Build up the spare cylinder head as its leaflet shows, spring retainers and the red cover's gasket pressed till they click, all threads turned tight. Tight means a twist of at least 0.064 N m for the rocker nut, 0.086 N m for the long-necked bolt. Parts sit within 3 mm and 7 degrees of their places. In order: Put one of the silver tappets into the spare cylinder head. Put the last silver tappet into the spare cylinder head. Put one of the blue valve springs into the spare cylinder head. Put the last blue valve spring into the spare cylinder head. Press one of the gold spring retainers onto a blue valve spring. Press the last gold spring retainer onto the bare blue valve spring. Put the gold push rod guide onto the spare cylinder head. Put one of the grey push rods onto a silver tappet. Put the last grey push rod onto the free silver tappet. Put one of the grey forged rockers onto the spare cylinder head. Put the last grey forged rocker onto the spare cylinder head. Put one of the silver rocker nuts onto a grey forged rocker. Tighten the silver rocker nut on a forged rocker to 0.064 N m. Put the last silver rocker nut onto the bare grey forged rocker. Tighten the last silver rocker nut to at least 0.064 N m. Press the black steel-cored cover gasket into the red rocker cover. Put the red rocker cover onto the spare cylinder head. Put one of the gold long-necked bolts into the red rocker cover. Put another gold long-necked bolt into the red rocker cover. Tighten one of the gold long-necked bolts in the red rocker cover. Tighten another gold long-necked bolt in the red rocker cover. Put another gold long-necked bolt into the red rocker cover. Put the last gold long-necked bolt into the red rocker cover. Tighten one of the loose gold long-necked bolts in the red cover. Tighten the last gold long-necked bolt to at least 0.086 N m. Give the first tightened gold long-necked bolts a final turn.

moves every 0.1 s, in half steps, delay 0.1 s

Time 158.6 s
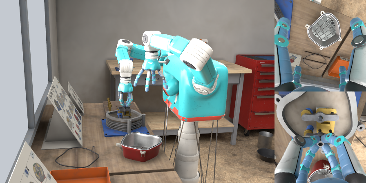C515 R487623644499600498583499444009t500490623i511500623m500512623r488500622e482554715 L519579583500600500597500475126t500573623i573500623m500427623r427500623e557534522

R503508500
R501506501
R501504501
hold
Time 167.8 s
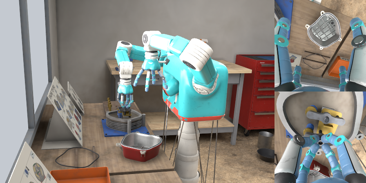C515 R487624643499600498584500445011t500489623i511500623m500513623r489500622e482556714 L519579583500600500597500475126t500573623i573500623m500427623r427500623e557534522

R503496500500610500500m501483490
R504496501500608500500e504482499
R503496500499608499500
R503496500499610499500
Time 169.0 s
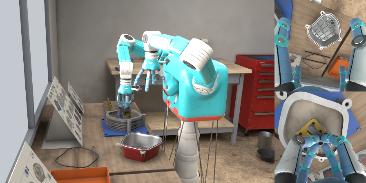C515 R487625643499600498400499493010t500489623i511500623m500513623r489500622e485545711 L519579583500600500597500475126t500573623i573500623m500427623r427500623e557534522

R500496500500608500500
R500496500500608500500e510478487
R500496500500610500500t500510495i485500492m501485492r512500494
R500498500500610500500t500511494i483500490m501483490r513500492
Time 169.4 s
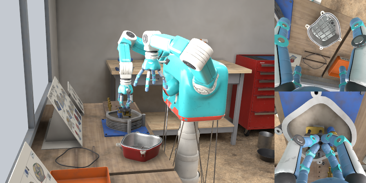C515 R487625643499600498427501569011t500488623i511500623m500513623r489500622e488540709 L519579583500600500597500475126t500573623i573500623m500427623r427500623e557534522

R501498501501602499500t500512493i482500489m501483490r514500492e514476486
R501496501500564500500m501483489
R501496501500522500500t500510495i485500492m501485492r512500494
Rt500509495i487500493m501487493r510500495
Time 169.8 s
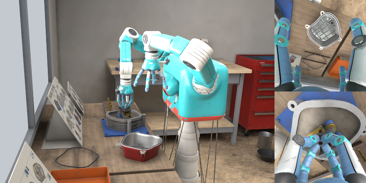C515 R487625643499600498469502595011t500488623i511500623m500513622r489500622e490536707 L519579583500600500597500475126t500573623i573500623m500427623r427500623e557534522

Ri488500493m501488493r509500495
Rt500507496i490500495m501491495r507500496
R501498501500496500500t500502499i497500499m500497499r503500499
R501498501500488500500t500499500i501500500m500501500r499500500
R501496501500454500500t500498500i502500500m500502500r498500500
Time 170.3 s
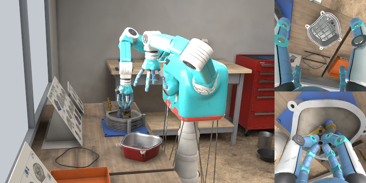C515 R487625643499600498466502594012t500487623i512500623m500513623r488500623e489537707 L519579583500600500597500475126t500573623i573500623m500427623r427500623e557534522

R501498501500418500500t500497500i503500500m500503500r497500500
R501498501499398501500t500497500i503500500m500503500r496500500e489522511
R503498500499392501500t500497500m500502500
R503498500501392501500r498500500
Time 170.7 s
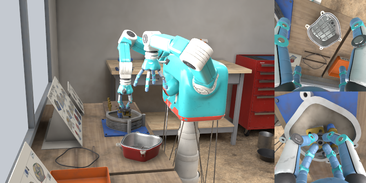C515 R487625643499600498418501557019t500484623i515500624m500516623r485500623e487542710 L519579583500600500597500475126t500573623i573500623m500427623r427500623e557534522

R500498500501392501500i502500500e490522507
R500496500500392500500m500501500r499500500
R501496499499392501500
R503498500499392501500e493518507
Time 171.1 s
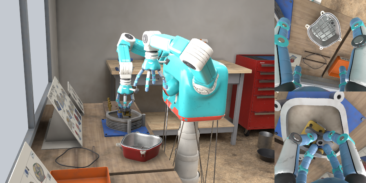C515 R487624643499600498402499479021t500483623i517500624m500517623r483500623e484547712 L519579583500600500597500475126t500573623i573500623m500427623r427500623e557534522

R501498501500390500500
R503496500500392500500
R500498500500392503500e496514501
R501498501500392503500
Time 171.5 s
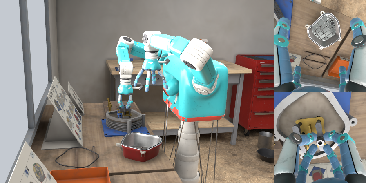C515 R487624643499600498449498414021t500483623i518500624m500518623r483500623e483550713 L519579583500600500597500475126t500573623i573500623m500427623r427500623e557534522

R503498500500392500500
R501498499500392500500e496516501
R501498499501390501500
R503496500500390503500
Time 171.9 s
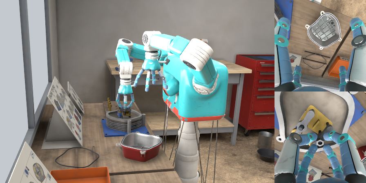C515 R487625643499600498529498404021t500483623i518500624m500518623r483500623e482554714 L519579583500600500597500475126t500573623i573500623m500427623r427500623e557534522

R501498501499392501500
R501498501500392500500e497510506
R500496500501392501500
R501496499500392503500
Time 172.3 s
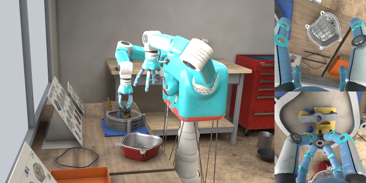C515 R487625643499600498590500456021t500483623i518500624m500518623r483500623e481557714 L519579583500600500597500475126t500573623i573500623m500427623r427500623e557534522

R503498500499392501500e497514503
R501498501500392500500
R503498500500392500500e499508501
R503498500499390501500
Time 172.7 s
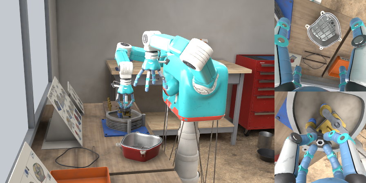C515 R487625643500600498593501536021t500483623i518500624m500518623r483500623e481559715 L519579583500600500597500475126t500573623i573500623m500427623r427500623e557534522

R501496501500390503500
R501496501500392503500
R501498499500400500500e499506501
R501498499500436500500
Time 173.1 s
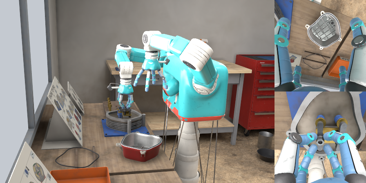C515 R487624643499600498538502593021t500483623i518500624m500518623r483500623e481562715 L519579583500600500597500475126t500573623i573500623m500427623r427500623e557534522

hold
hold
R501498501
Rt500504500i495500499m500497500r503500500
R501498501500502500500t500505500i494500499m500496500r504500500
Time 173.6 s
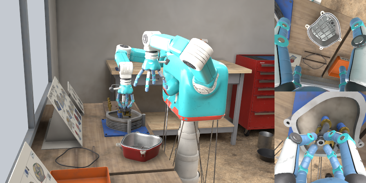C515 R487625643499600498520502598021t500483623i518500624m500518623r483500623e480562715 L519579583500600500597500475126t500573623i573500623m500427623r427500623e557534522

R501498501500506500500t500505500m500496500
R503498500500508500500t500505500i499500500m500496500r504500500
R503498500500506500500t500505500i501500500m500496500r504500500
R503496500500506500500t500500499m500495500r505500500
